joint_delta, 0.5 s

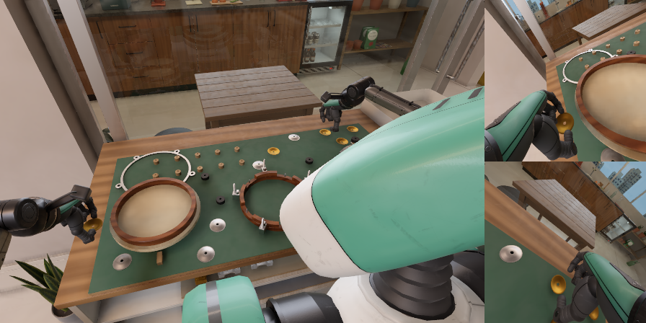R joints 113 38 -91 54 80 -58 20, 794 -297 42, -2 0 -100, 100 0 -2, 31, tips 16 16 108, 16 79 108, 6 44 75, -10 40 66, -21 39 59. L joints -40 71 73 113 89 -66 15, 496 463 65, 2 -21 -98, -99 -10 0, 21, tips 17 -21 107, 17 -71 108, 6 -44 65, -10 -41 58, -21 -40 53. Torso joints 113. Base. Camera 53 202 569, 75 -17 -64, -23 -97 -1

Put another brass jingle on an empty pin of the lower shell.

R497498499495500502498499t500500500i500500500m500500500r500500500l500500500 L510552519584557483463485t500491497i501508497m500500498r500499498l500499499 T501 B500500500
